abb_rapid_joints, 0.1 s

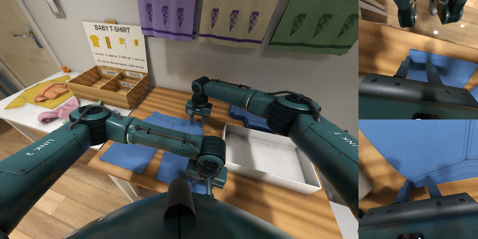R joints 77 11 -92 51 83 -80 60, 579 -87 797, -2 -1 -100, 31 95 -1, 40. L joints 72 1 -99 104 70 -85 87, 286 -78 801, 0 -1 -100, 31 95 0, 40. Torso joints 363. Base. Head 0 45. Camera 111 0 1293, 71 0 -71, 0 -100 0
T_ROB_R: MoveAbsJ [76.8,10.6,-91.7,51.3,82.6,-79.7,59.7], vmax, fine, tool0;
T_ROB_R: g_MoveTo 40.2;
T_ROB_L: MoveAbsJ [72.1,1.3,-99.0,104.0,70.1,-85.3,86.7], vmax, fine, tool0;
T_ROB_L: g_MoveTo 40.2;
Set_torso [362.7];
Set_base [0.0,0.0,0.0];
Set_head [0.1,45.0];

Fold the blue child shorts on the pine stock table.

T_ROB_R: MoveAbsJ [76.8,10.5,-91.7,51.2,82.5,-79.6,59.7], vmax, fine, tool0;
T_ROB_L: MoveAbsJ [72.0,1.3,-99.1,103.9,70.1,-85.2,86.7], vmax, fine, tool0;
Set_base [-0.1,0.0,0.0];
